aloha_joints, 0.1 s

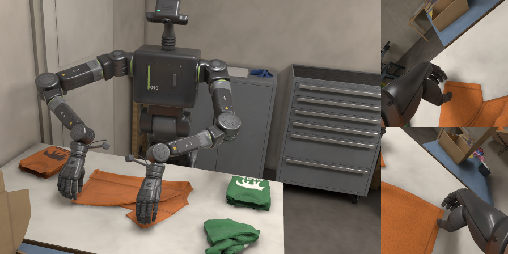R joints 72 50 -100 100 33 -53 76, 514 -232 797, 0 0 -100, 100 -3 0, 36, tips 15 22 125, 21 72 125, 4 72 125, -12 73 121, -28 75 109. L joints 64 17 -81 71 32 -60 61, 599 50 797, 0 1 -100, -100 7 0, 36, tips 15 -21 124, 21 -72 126, 4 -72 125, -12 -73 122, -28 -75 109. Torso joints 310. Base. Camera 1698 307 1590, -92 -10 -37, -13 99 7
[1.115, 0.300, -1.412, 1.241, 0.567, -1.052, 1.056, 0.38, 0.015, -0.021, 0.124, 0.021, -0.072, 0.126, 0.004, -0.072, 0.125, -0.012, -0.073, 0.122, -0.028, -0.075, 0.109, 1.255, 0.867, -1.739, 1.743, 0.576, -0.924, 1.334, 0.37, 0.015, 0.022, 0.125, 0.021, 0.072, 0.125, 0.004, 0.072, 0.125, -0.012, 0.073, 0.121, -0.028, 0.075, 0.109, 0.310, 0.000, 0.000, 0.000]

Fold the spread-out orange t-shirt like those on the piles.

[1.106, 0.297, -1.414, 1.234, 0.559, -1.043, 1.059, 0.38, 0.015, -0.021, 0.124, 0.021, -0.072, 0.126, 0.004, -0.072, 0.125, -0.012, -0.073, 0.122, -0.028, -0.075, 0.109, 1.243, 0.863, -1.738, 1.741, 0.561, -0.928, 1.346, 0.38, 0.015, 0.021, 0.124, 0.021, 0.072, 0.126, 0.004, 0.072, 0.125, -0.012, 0.073, 0.121, -0.028, 0.074, 0.109, 0.310, 0.000, 0.000, 0.000]
